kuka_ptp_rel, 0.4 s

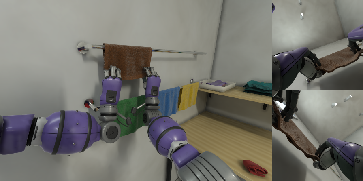R joints 93 -5 -30 28 36 60 1, 752 -44 1333, 85 23 47, -40 -31 87, 13, tips 15 32 125, 24 61 125, 6 60 125, -10 40 66. L joints 120 27 -114 87 -59 -95 105, 645 95 1341, 85 23 47, 39 30 -87, 14, tips 15 -33 125, 24 -63 125, 6 -60 125, -10 -40 66. Torso joints 461. Base. Head 0 15. Camera 166 0 1397, 97 0 -26, 0 -100 0

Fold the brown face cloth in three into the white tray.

R: GRIP(0.0)
R: SET_thumb({thumb_x 0.5, thumb_y 7.0, thumb_z 0.1})
R: SET_index({index_x 0.1, index_y -6.3, index_z 0.2})
R: SET_middle({middle_x 0.0, middle_y -6.2, middle_z 0.1})
L: GRIP(0.0)
L: SET_thumb({thumb_x -0.9, thumb_y -6.0, thumb_z 0.1})
L: SET_index({index_x 0.1, index_y 6.1, index_z 0.1})
L: SET_middle({middle_x 0.0, middle_y 6.2, middle_z 0.1})
